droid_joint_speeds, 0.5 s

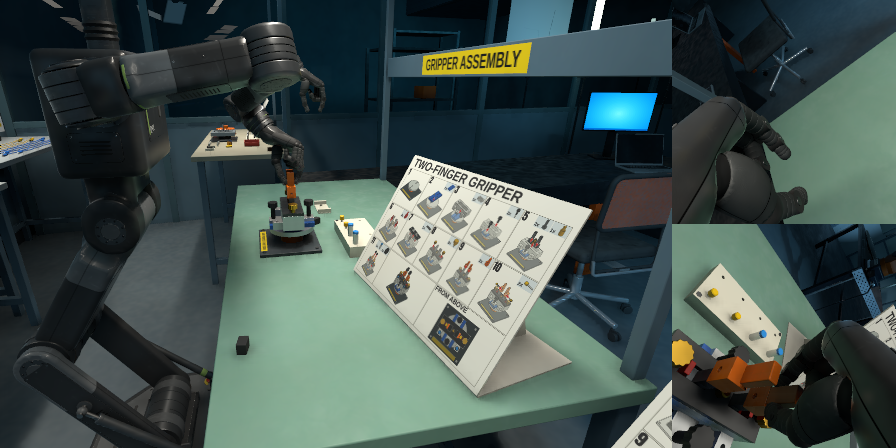R joints 102 7 -106 115 63 -102 105, 380 -16 182, 1 -34 -94, 100 -5 3, 5, tips 15 32 124, 16 60 125, 7 45 63, -10 42 56, -22 42 51. L joints 114 71 -98 93 84 -69 23, 510 425 327, 0 1 -100, -100 0 0, 17, tips 15 -24 124, 16 -69 126, 7 -43 74, -10 -40 66, -21 -39 60. Torso joints 370. Base. Camera 296 -995 429, 19 92 -35, 98 -20 0

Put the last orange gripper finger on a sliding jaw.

[0.00, 0.00, 0.00, 0.00, 0.00, 0.00, 0.00, 0.88, -0.003, -0.032, 0.006, -0.004, 0.031, 0.007, 0.000, 0.000, 0.000, 0.000, -0.002, 0.001, 0.000, 0.000, 0.000, 0.00, 0.00, 0.00, 0.00, 0.00, 0.00, 0.00, 0.83, 0.000, 0.000, 0.000, 0.000, 0.000, 0.000, 0.000, 0.000, 0.000, 0.000, 0.000, 0.000, 0.000, 0.000, 0.000, 0.000, 0.000, 0.000, 0.000]
